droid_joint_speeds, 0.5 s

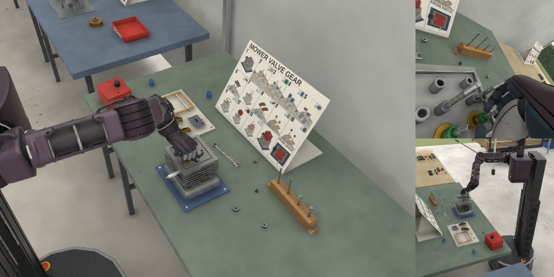R joints 96 -3 -128 82 71 -81 130, 528 10 139, -2 -10 -99, 76 -64 5, 12, tips 13 21 90, 15 54 91, 5 37 57, -8 35 50, -18 34 45. Torso joints 734. Base. Camera 349 -833 1080, 20 68 -70, 96 -27 1

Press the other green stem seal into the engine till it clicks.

[0.03, 0.12, 0.05, 0.15, -0.08, 0.10, 0.14, 0.89, 0.002, 0.005, 0.001, 0.000, 0.000, 0.000, 0.000, -0.001, 0.007, 0.000, -0.003, 0.008, 0.000, -0.002, 0.006, 0.000, 0.000, 0.000, 0.000]
